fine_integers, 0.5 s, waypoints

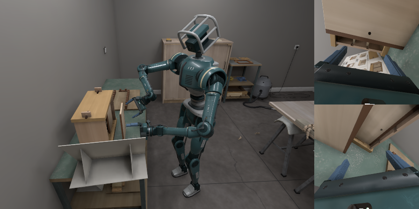R 520 -119 146, 73 -34 -59, 18 -74 64, 110. L 596 123 123, 96 -29 -1, -1 1 -100, 110. Base. Camera 771 1020 840, -34 -80 -49, -92 39 0
51953,-11948,14633,23184,5853,9393,11000,59637,12279,12331,-10582,14293,-14150,11000,0,0,0

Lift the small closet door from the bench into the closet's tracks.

52355,-11600,13373,19388,8031,9865,11000,59638,12282,12332,-10583,14291,-14152,11000,-10,-17,-3
